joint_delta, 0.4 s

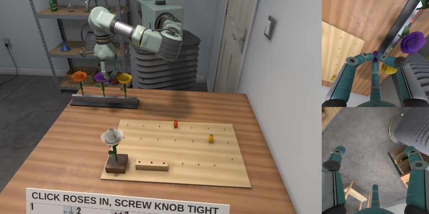R joints -1 136 7 108 -74 97 79, 348 -400 343, 0 0 -100, 0 100 0, 142, tips 0 -82 147, 71 41 147, -71 41 147. L joints 104 70 -85 108 -130 134 -68, 414 406 220, 0 0 -100, 54 -84 0, 9, tips 0 13 146, 11 -6 146, -11 -7 146. Torso joints 313. Base. Camera 492 1307 672, -28 -76 -58, -94 34 0

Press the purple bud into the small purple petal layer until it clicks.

R501500500500500500500500 L494385556556541522644491t500485492i480511487m518511488 B500500500
